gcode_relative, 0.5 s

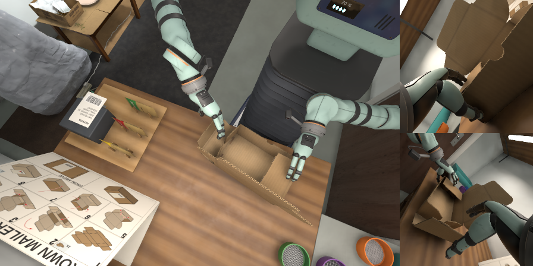R 439 -174 132, 20 19 -96, 33 91 25, 81, tips 13 -9 104, 18 88 105, 3 88 105. L 397 94 53, 58 20 -79, -80 -5 -59, 71, tips 11 1 104, 18 -82 105, 2 -83 104. Base. Camera 633 -72 662, -27 -20 -94, -56 83 -2

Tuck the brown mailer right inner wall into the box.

T1 G91 G1 X-15.2 Y-42.2 Z-66.9 A20.6 B-2.4 C-12.8 S66.3
T1 M100 (thumb) 0.0 12.9 1.6
T1 M100 (index) 0.0 -8.2 0.8
T1 M100 (middle) 0.0 -4.6 0.3
T2 G91 G1 X-0.6 Y-0.4 Z0.4 A0.0 B0.0 C0.0 S55.8
M100 (base) 0.1 0.1 0.1
